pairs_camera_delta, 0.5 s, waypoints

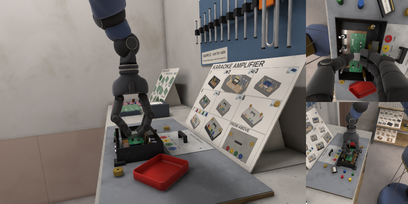R -61 89 607, 7 99 16, 97 -10 20, 15, tips 0 -19 177, 15 17 178, -15 18 178. Base. Camera 252, -7 -98 -16

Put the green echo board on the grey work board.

position x=+1 y=-34 z=+14 rotation rx=+0.6 ry=+6.1 rz=+1.1 grip=-15 thumb thumb_x=+0 thumb_y=+12 thumb_z=-4 index index_x=+0 index_y=-10 index_z=-3 middle middle_x=+0 middle_y=-9 middle_z=-3 | base forward=+0 left=+0 turn_left=+0.0
